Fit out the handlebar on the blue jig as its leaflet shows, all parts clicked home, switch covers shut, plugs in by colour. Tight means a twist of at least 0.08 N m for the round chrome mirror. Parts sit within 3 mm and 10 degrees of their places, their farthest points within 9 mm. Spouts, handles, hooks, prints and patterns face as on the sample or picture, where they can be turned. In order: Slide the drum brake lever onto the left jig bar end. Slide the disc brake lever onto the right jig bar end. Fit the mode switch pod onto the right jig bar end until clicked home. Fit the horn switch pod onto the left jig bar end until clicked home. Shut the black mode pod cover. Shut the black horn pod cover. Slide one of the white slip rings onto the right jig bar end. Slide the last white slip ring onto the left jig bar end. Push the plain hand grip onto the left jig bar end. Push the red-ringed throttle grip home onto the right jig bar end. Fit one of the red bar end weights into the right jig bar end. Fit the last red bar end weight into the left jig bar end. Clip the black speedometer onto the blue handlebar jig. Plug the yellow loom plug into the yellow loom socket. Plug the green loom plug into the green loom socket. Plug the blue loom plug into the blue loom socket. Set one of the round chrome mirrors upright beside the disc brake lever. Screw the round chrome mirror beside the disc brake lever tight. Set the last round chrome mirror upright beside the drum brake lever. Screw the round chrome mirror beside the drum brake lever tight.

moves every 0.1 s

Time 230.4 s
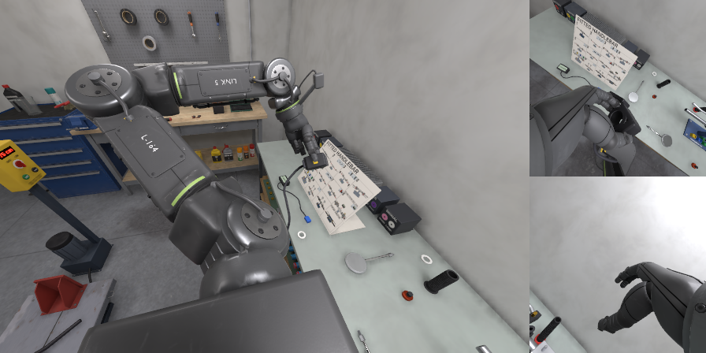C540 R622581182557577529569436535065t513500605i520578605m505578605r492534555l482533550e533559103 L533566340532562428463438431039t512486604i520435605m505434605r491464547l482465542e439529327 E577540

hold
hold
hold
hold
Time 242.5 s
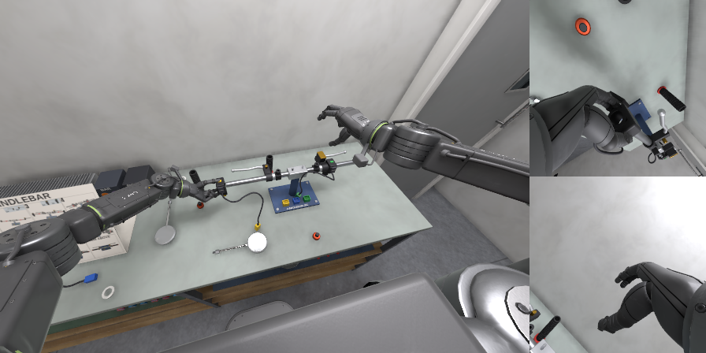C550 R546578354470577556464436568065t513500605i520578605m505578605r492534555l482533550e625555265 L456644357593498536497400503039t512486604i520435605m505434605r491464547l482465542e399586276 E486550

L507499500
L507499500
L507499500
L507499500
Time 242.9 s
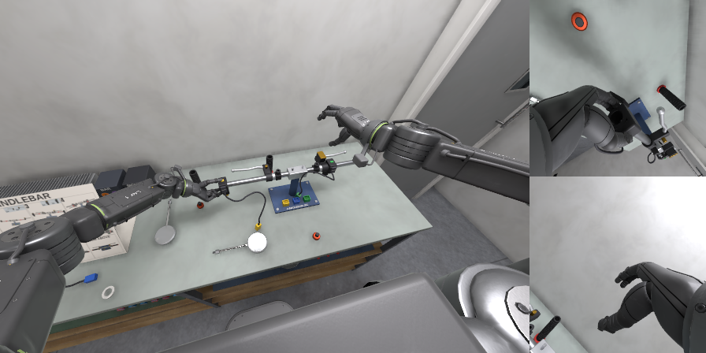C550 R546578354470577556464436568065t513500605i520578605m505578605r492534555l482533550e625555264 L459644357593498536497400503039t513486604i520435605m505434605r491464547l482465542e400586276 E486550

L506499500e504498505
hold
hold
hold
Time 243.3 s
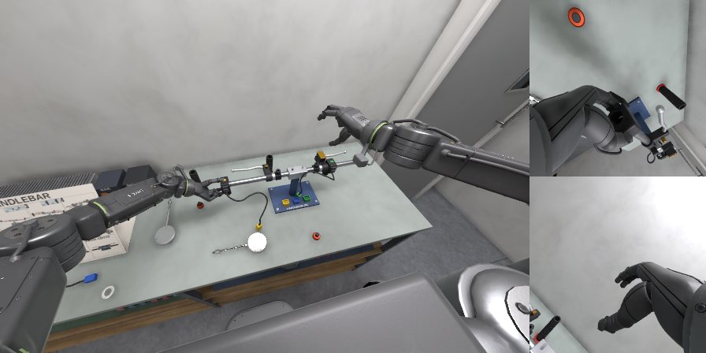C550 R545578354470577556464436568065t513500605i520578605m505578605r492534555l482533550e624555264 L460644358593498536497400503039t513486604i520435605m505434605r491464547l482465542e401585277 E486550

hold
hold
hold
hold
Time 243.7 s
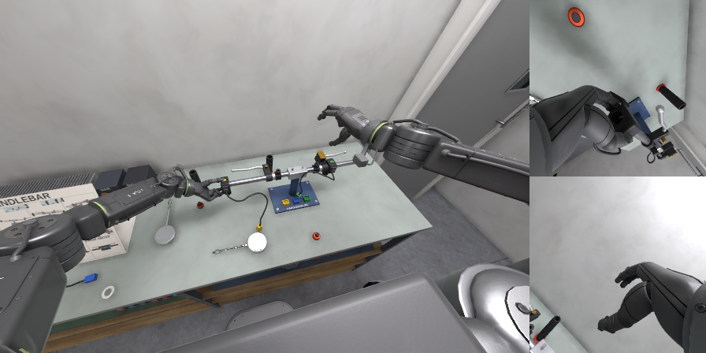C550 R546578354470577556464436568065t513500605i520578605m505578605r492534555l482533550e625555264 L460644358593498536497400503039t513486604i520435605m505434605r491464547l482465542e401585277 E486550

L505499499500496499500
L510499499499491500500
L513499498499484500500
L512499498499479501500
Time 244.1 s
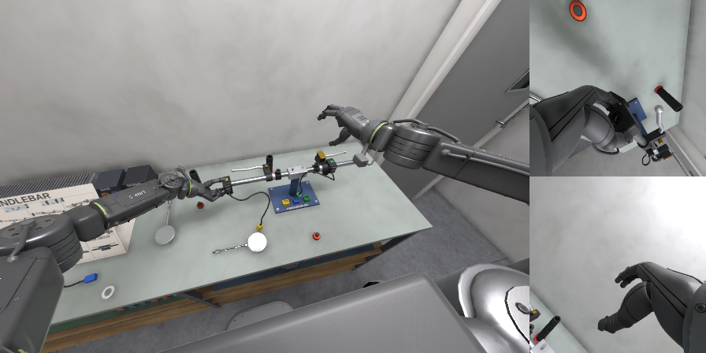C550 R546578354470577556464436568065t513500605i520578605m505578605r492534555l482533550e625555264 L463644358590498544496400504039t513486604i520435605m505434605r491464547l482465542e400584277 E486550

L511499497499476501500
L511498497499476500500
L511498497499475500500
L512498498499475500500
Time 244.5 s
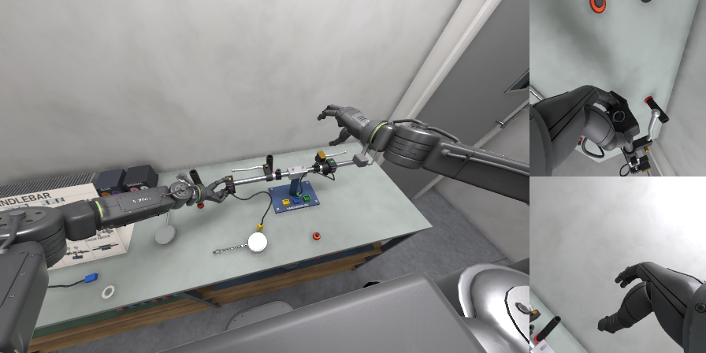C550 R546578354470577556464436568065t513500605i520578605m505578605r492534555l482533550e625555265 L466644358574500567496400504039t513486604i520435605m505434604r491464547l482465542e399577279 E486550

L513498498499475501500e524466529
L512498498499475501500e528471528
L512498498499474501500e529481524
L512498499499474501500e527493519
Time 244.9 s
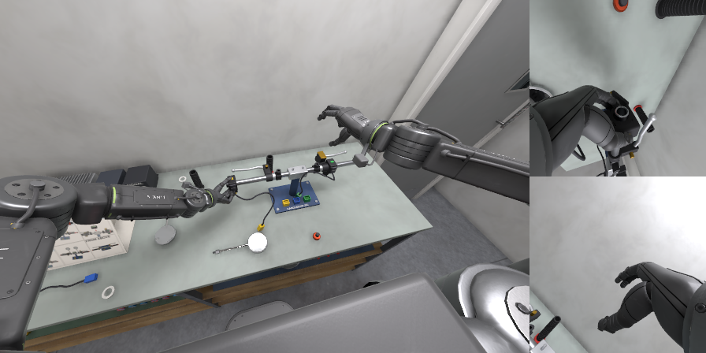C550 R546578354470577556464436568065t513500605i520578605m505578605r492534555l482533550e625555264 L469644358552500585495400503039t513486604i520434605m506434603r491464547l482465542e406567287 E486550

L512498499499474501500t504460485i498523494m499521495e523504513
L514498499499474501500e521514509
L516498500498474501500e523516509
L520498502498475501500
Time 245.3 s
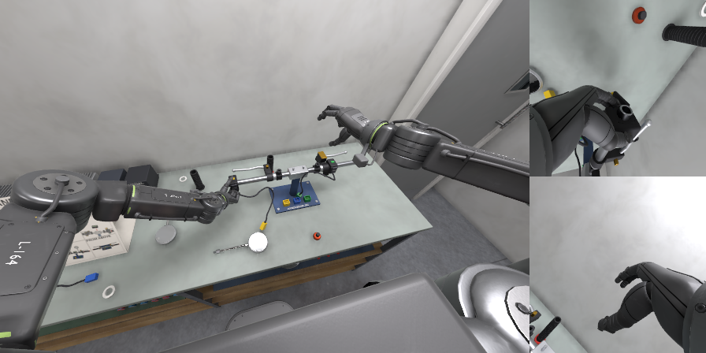C550 R546578354470577556464436568065t513500605i520578605m505578605r492534555l482533550e626556265 L471644359526502597496400503040t513486604i521434606m506433604r491464546l482465542e414570291 E486550

L527499504499479501500e532517511
L534499506500485500500e533521509
L542499508500491500500e533527505
L546499509e536525505
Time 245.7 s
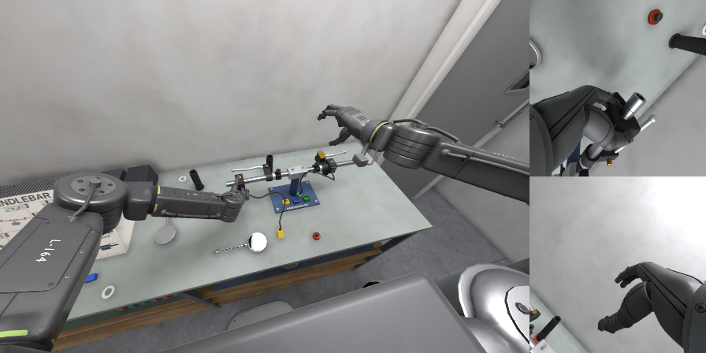C550 R546578354470577556464436568065t513500605i520578605m505578605r492534555l482533550e625555265 L478644360507503600497400503040t513486604i521434606m507433604r491464546l482465542e422576293 E486550

L549499510e540518506
L549498510e543513507
L544498509
L536498507
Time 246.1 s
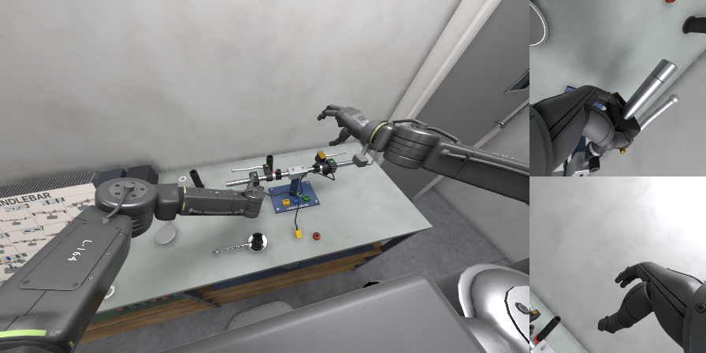C550 R546578354470577556464436568065t513500605i520578605m505578605r492534555l482533550e625555265 L492644363506503600497400503040t513486604i521434606m507434604r491464546l482465542e434581295 E486550

L523498504
L513498502
hold
hold
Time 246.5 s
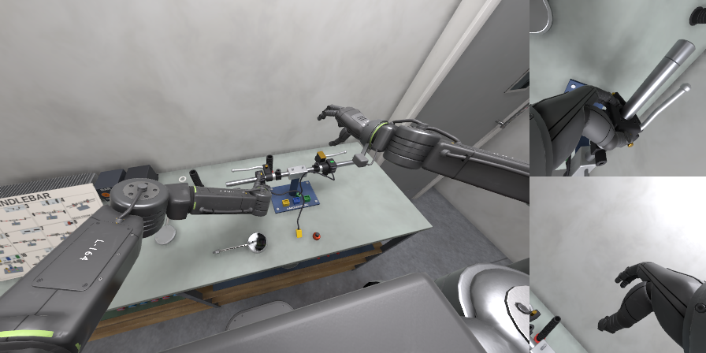C550 R546578354470577556464436568065t513500605i520578605m505578605r492534555l482533550e625556265 L497644364506503600497400503040t514486604i521434606m507433604r491464546l482465542e439582295 E486550

hold
hold
L506499501
L509499501502499499500
L510499501e507510497
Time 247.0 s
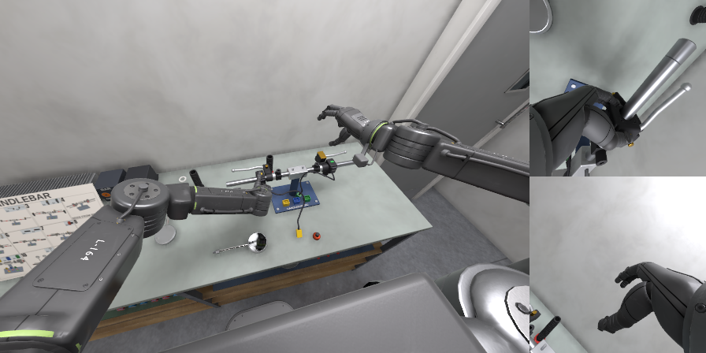C550 R546578354470577556464436568065t513500605i520578605m505578605r492534555l482533550e625556265 L498644364506503600497400503040t514486604i521434606m507434604r491464546l482465542e439582295 E486550

L510499501502499500500e507512496
L509499501e506512496
L509499501e506510496
L510498501e506510496
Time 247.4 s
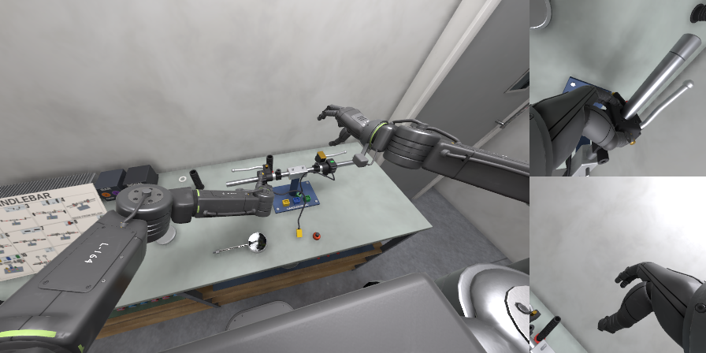C550 R546578354470577556464436568065t513500605i520578605m505578605r492534555l482533550e625556265 L499644365505501600497400501040t514486604i521434606m507434604r491464546l482465542e440585294 E486550

L511498502e506510496
L511499502e506510496
L512499502e507509497
L513499502e507509496
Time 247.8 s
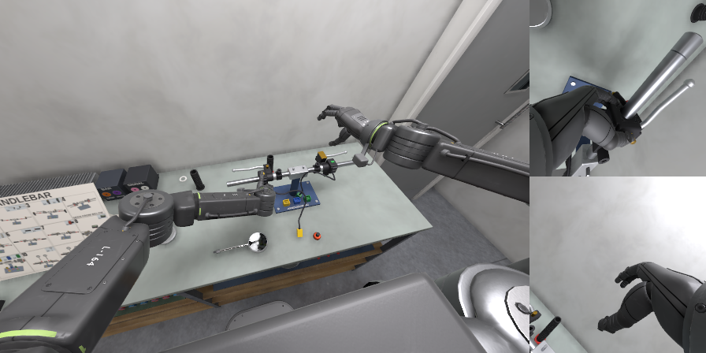C550 R546578354470577556464436568065t513500605i520578605m505578605r492534555l482533550e626556265 L500644365505501600498400501040t515486604i522434606m507434604r491464546l482465542e441588293 E486550

L514498503e508509496
L502499500e498498501
hold
hold
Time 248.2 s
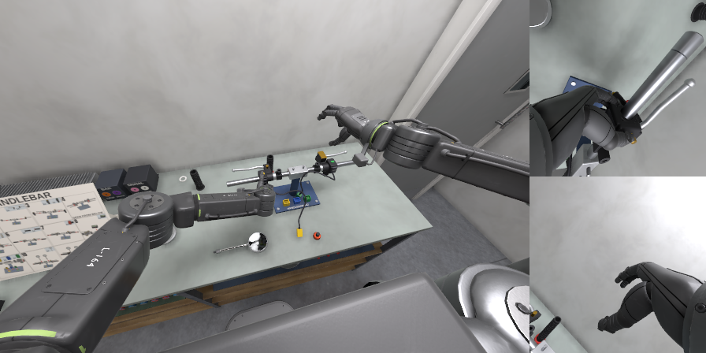C550 R546578354470577556464436568065t513500605i520578605m505578605r492534555l482533550e625556265 L500644365505501600498400501040t515487604i522434606m507434604r491464546l482465542e440588293 E486550

hold
hold
hold
L500499499500500500500
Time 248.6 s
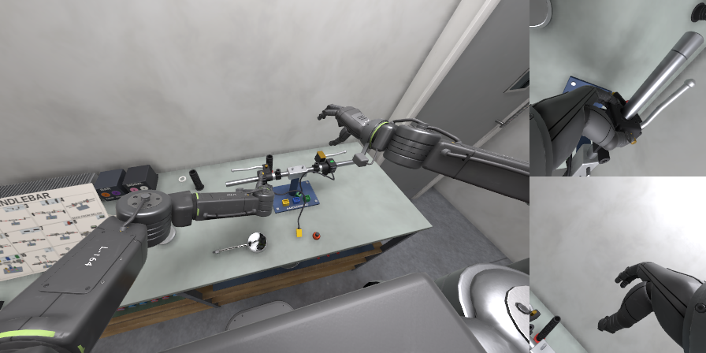C550 R546578354470577556464436568065t513500605i520578605m505578605r492534555l482533550e625555265 L499644365505501600497400501040t515487604i521434606m507434604r492464546l482465542e439588293 E486550

hold
hold
hold
L499499498
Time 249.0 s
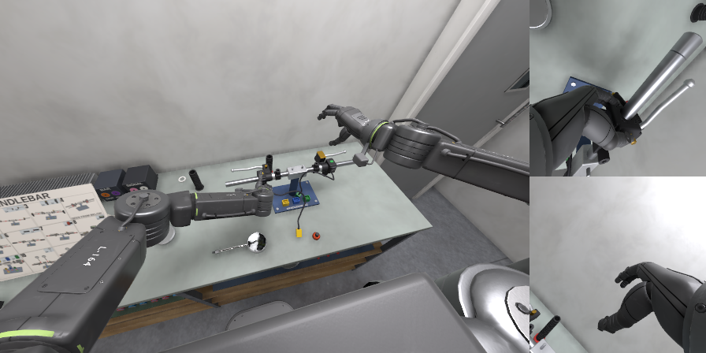C550 R545578354470577556464436568065t513500605i520578605m505578605r492534555l482533550e624555265 L498644364505502600498400502040t514487604i521434606m506434604r492464546l482465542e438588293 E486550

hold
L499499499500500500500
hold
Lt503459484m498522494
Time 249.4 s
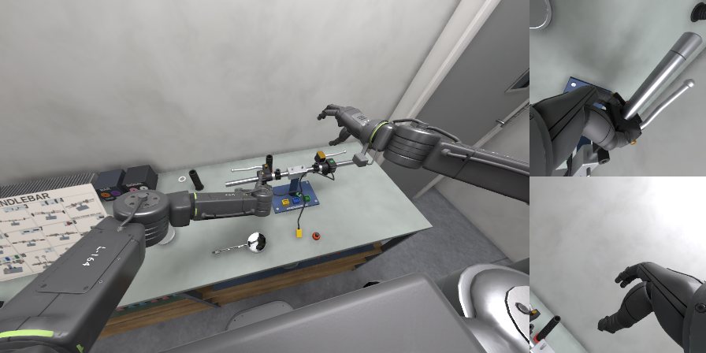C550 R545578354470577556464436568065t513500605i520578605m505578605r492534555l482533550e624555265 L498644364506502600498400502040t514487604i521434606m506434604r492464546l482465542e437587293 E486550

L501499499t502465489i498519496m499518496r500500501l500500501
L503499500501499499500t500485498i499506499m499506500r500501505l501501503
L504499500t499505500i499494500m500494501r500503506l501502506
Lt499510500i499490499m500491501r500501505l500501504
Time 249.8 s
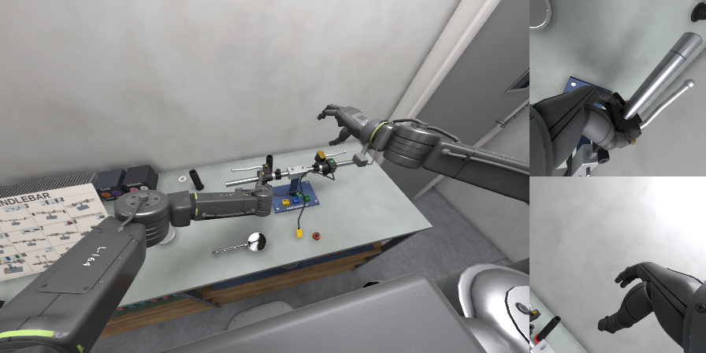C550 R545578354470577556464436568065t513500605i520578605m505578605r492534555l482533550e624555265 L499644365506501600497400502043t513487605i521432606m505432605r492466550l482466545e438588293 E486550

Lt499512499i499490499m500491500r500500504
Lt500508500i500494500r500500503l500500501
Lt500503500i500499500m500499500r500500504l500500501
Lr500500504l500500501
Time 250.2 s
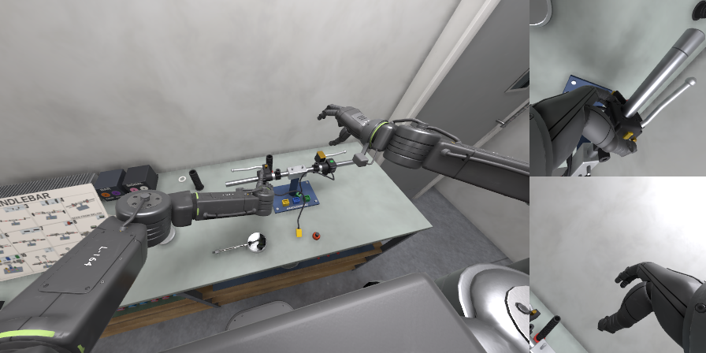C550 R545578354470577556464436568065t513500605i520578605m505578605r492534555l482533550e624555265 L499644365506501600497400502062t513498604i520423605m506423605r492467554l482467548e438588293 E486550

Lt500499500r500499504l500500501
Lr500499503
Ll500500501
hold
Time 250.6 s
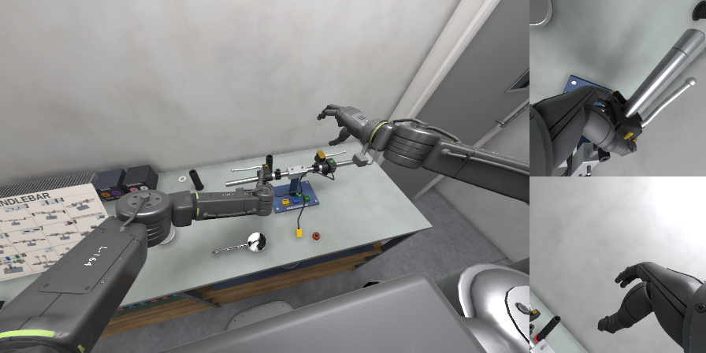C550 R545578354470577556464436568065t513500605i520578605m505578605r492534555l482533550e624555265 L499644365506501600497400502060t512497604i520424605m505424605r492467557l482467549e438588293 E486550

Lr500499501
Lr500499500l501501501
L499499489
L499499475
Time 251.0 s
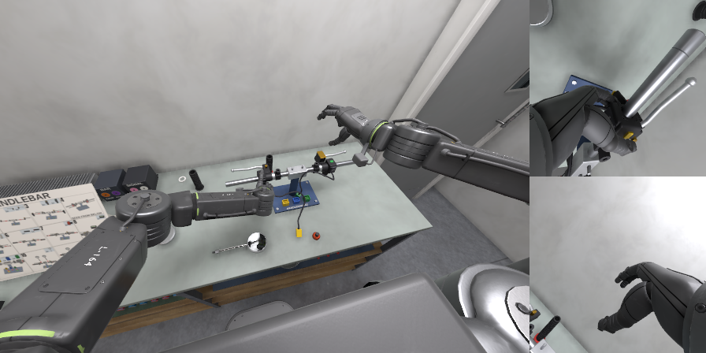C550 R545578354470577556464436568065t513500605i520578605m505578605r492534555l482533550e624555265 L499643364505501600497400502060t512497604i520424605m505424605r492466557l482467550e438588293 E486550

L498500466r500499499
L498500463
L498499471
Lr500500499
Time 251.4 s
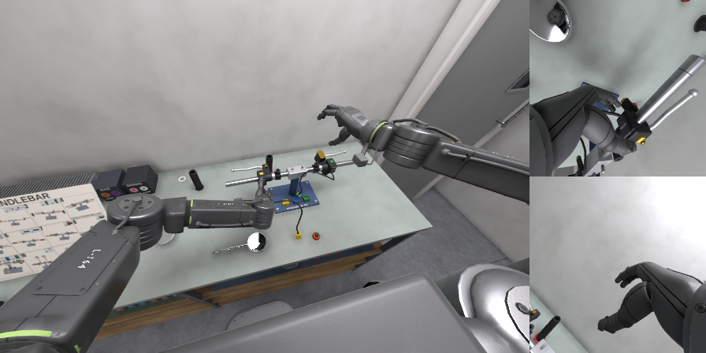C550 R545578354470577556464436568065t513500605i520578605m505578605r492534555l482533550e624555265 L499643354505501600497400501060t512497604i520424605m505424605r492465556l482468550e433589291 E486550

hold
hold
Lr500501500
hold
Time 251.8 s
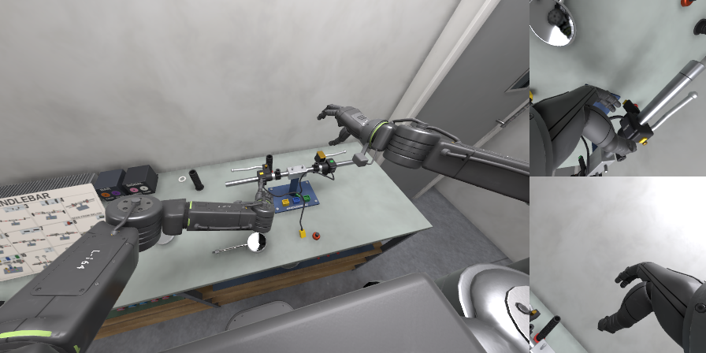C550 R545578354470577556464436568065t513500605i520578605m505578605r492534555l482533550e624555265 L499643352505501600497400501060t512497604i520424605m505424605r492466556l482468550e433589291 E486550

hold
hold
hold
hold
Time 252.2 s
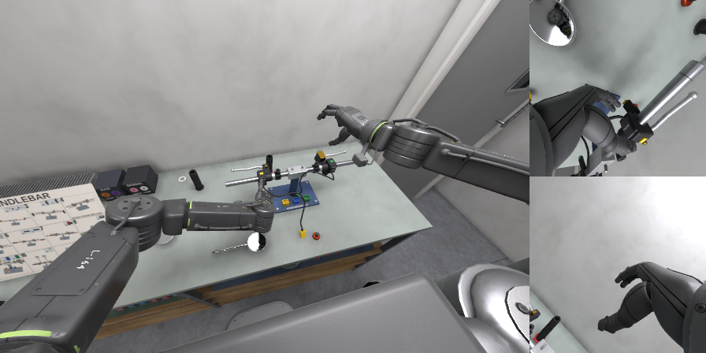C550 R545578354470577556464436568065t513500605i520578605m505578605r492534555l482533550e624555265 L499643352505501600497400501060t512497604i520424605m505424605r492466556l482468550e433590291 E486550

hold
hold
L484497491505503502500t500501500i500499500m500498500
L468495482511505505500t500507500i500493500m500493500
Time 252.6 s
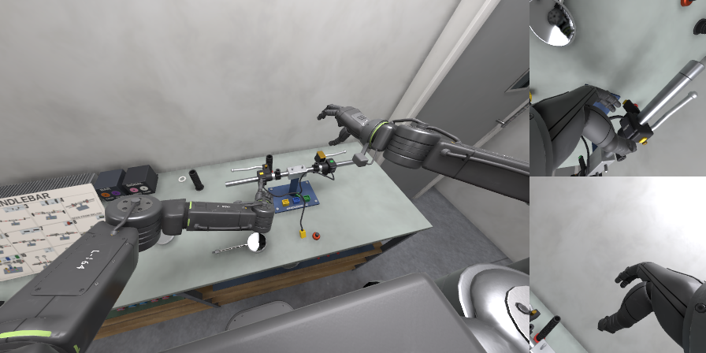C550 R545578354470577556464436568065t513500605i520578605m505578605r492534555l482533550e624555265 L498643352506500600497400500061t512497604i520424605m505424605r492466556l482468550e432589291 E486550

L452492474516508507500t500508500i500492500m500492500
L444490470519509509500
L440489468520510509500e442501470
L441490469520509509500e440508459
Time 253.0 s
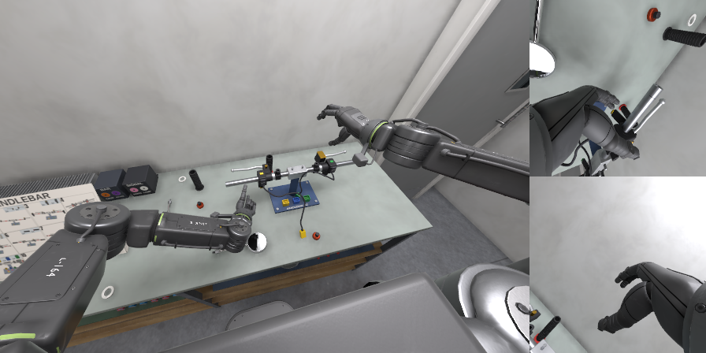C550 R545578354470577556464436568065t513500605i520578605m505578605r492534555l482533550e624555265 L481640344517482597505402481076t512505604i520416605m506416605r492466556l482468550e415589285 E486550

L449491472518508508500e447512455
L459493477515507507500e458511458
L473495485510504505500e474507472
Le487504485
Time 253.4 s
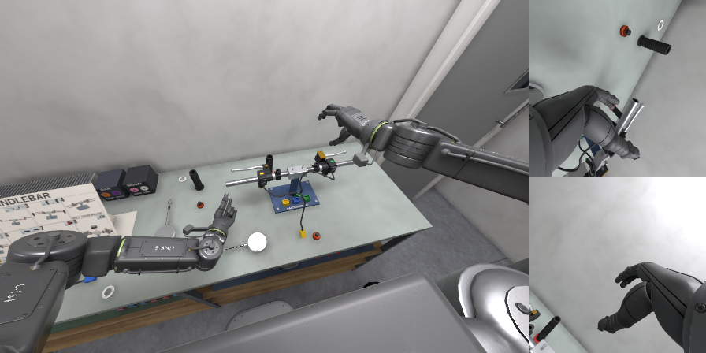C550 R546578354470577556464436568065t513500605i520578605m505578605r492534555l482533550e625555265 L467637336526467591510407463077t512505604i520416605m506416605r492466556l482468550e400592272 E486550

hold
hold
hold
hold
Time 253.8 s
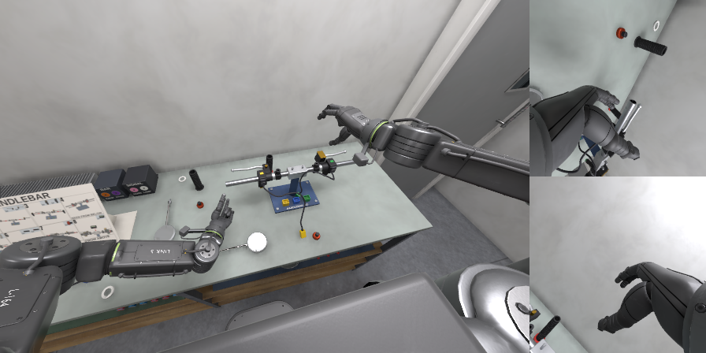C550 R545578354470577556464436568065t513500605i520578605m505578605r492534555l482533550e624555265 L466637336527466590511408462077t512505604i520416605m506416605r492466556l482468550e398592271 E486550

R499501498 L499501498
R499507498e500507501 L499507498e500507500
R499515498e500516501 L499515499e500516500
R499524499e500524501 L500525499e500524500
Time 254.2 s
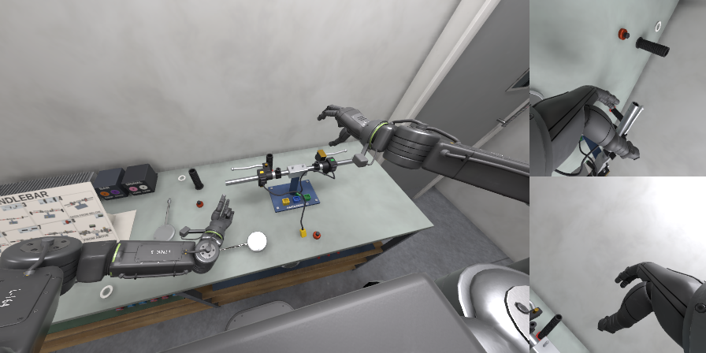C550 R545578354470577556464436568065t513500605i520578605m505578605r492534555l482533550e624554265 L466637336527466590511408462077t512505604i520416605m506416605r492466556l482468550e399591271 E486550

R499531499e500527502 L500531499e502529500
R499532499e500527502 L500532499e502529500
R499529498e500527501 L499529499e501528500
R499526498e500527501 L499526499e500527500
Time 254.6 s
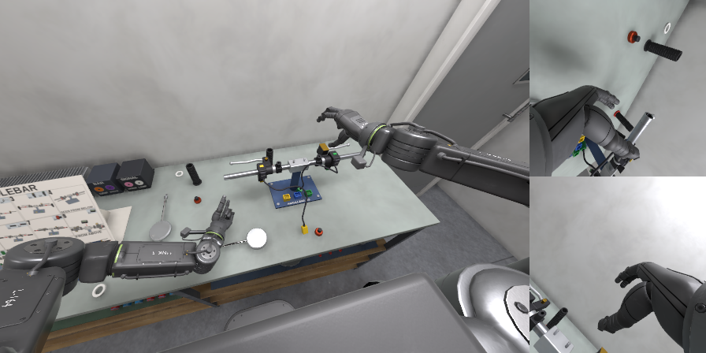C550 R545580354470577556464436568065t513500605i520578605m505578605r492534555l482533550e624554265 L466639336527466590511408462077t512505604i520416605m506416605r492466556l482468550e399592271 E486550

R499526498e500527501 L499526498e500527500
R499525498e500527501 L499525499e499526500
R499524499e500527501 L500524499e499525501
R499518499e500526501 L500518499e498522501
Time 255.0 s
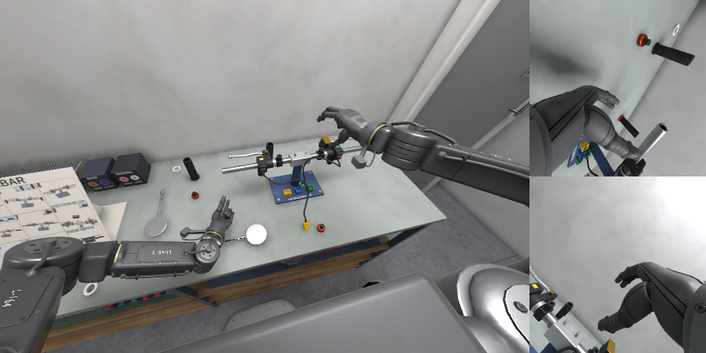C550 R545579354470577556464436568065t513500605i520578605m505578605r492534555l482533550e624554265 L466638336527466590511408462077t512505604i520416605m506416605r492466556l482468550e399592271 E486550

L500511499
R499503498 L499504499
hold
hold
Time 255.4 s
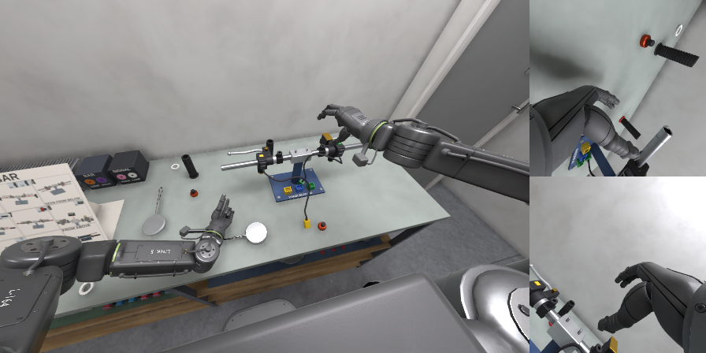C550 R545578354470577556464436568065t513500605i520578605m505578605r492534555l482533550e624556265 L466637336527466590511408462077t512505604i520416605m506416605r492466556l482468550e399592271 E486550

hold
R500500499
hold
L504498505503502502500
L513496516508504504500
L523493529513507507500
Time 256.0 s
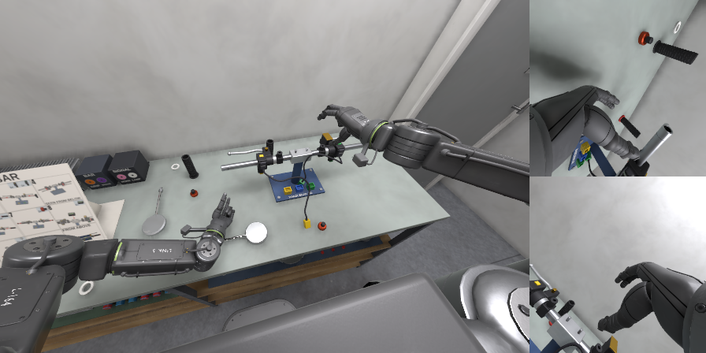C550 R546578354470577556464436568065t513500605i520578605m505578605r492534555l482533550e624556265 L467636338529463588512410459077t512505604i520416605m506416605r492466556l482468550e400593272 E486550

L531491539516509509500
L535490545518510510500
L536489547519511510500
L534489543518510510500e541501525
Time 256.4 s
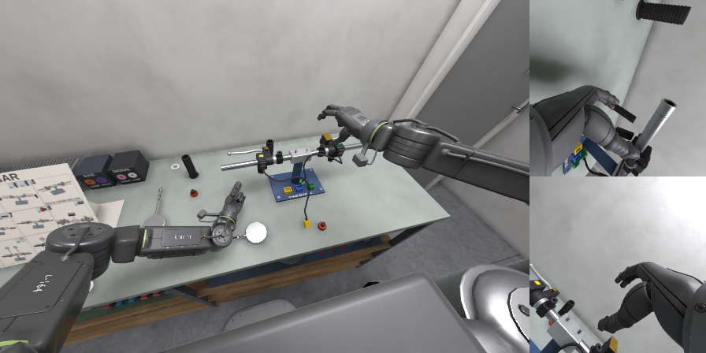C550 R545578354470577556464436568065t513500605i520578605m505578605r492534555l482533550e624556265 L479633351542450576515421440077t512505604i520416605m506416605r492466556l482468550e411595279 E486550

L528490536516509509500
L520493525511506506500
L511496514
hold
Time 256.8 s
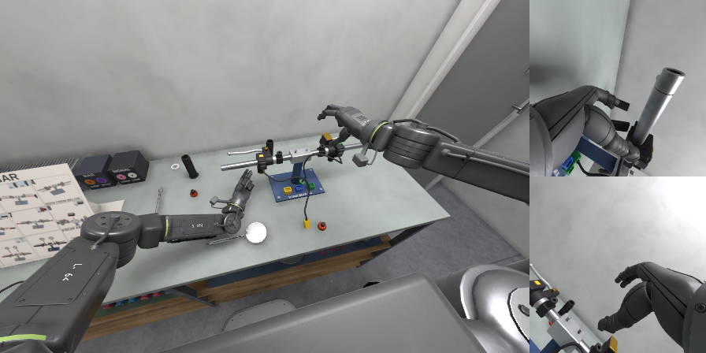C550 R545578354470577556464436568065t513500605i520578605m505578605r492534555l482533550e624556265 L487630361552443564515433428077t512505604i520416605m506416605r492466556l482468550e421595284 E486550

hold
hold
hold
R505504499502500494500t500497500i500503500m500503500
R511509499504500488500t500495500i500506500m500506500
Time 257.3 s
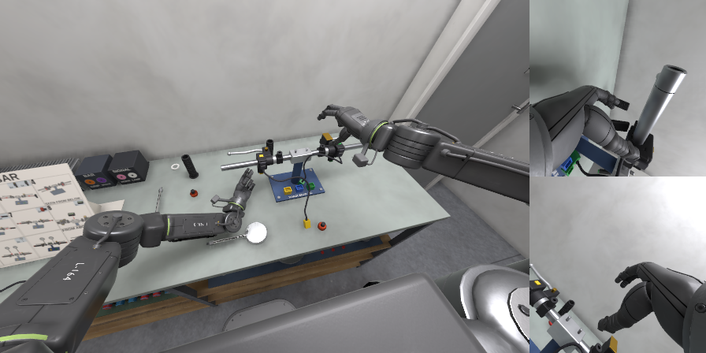C550 R546578354471577557463436568066t513500605i520579605m505578605r492534555l482533550e624556265 L488630361552444564515433428077t512505604i520416605m506416605r492466556l482468550e422595285 E486550

R517514499506500482500i500505500
R520517498507500479500
R521518498508499477500t500499500
R522519498508499476500
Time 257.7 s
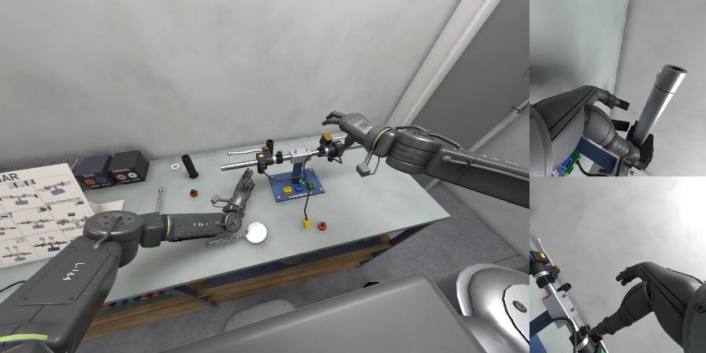C550 R553584354488577562450441563076t513495605i520584605m505583605r492534555l482533550e625555262 L488630361552444564515433428077t512505604i520416605m506416605r492466556l482468550e421595285 E486550

R522519499508499476500
R522519499508500477500
R523518499508500477500
R523519498508500477500
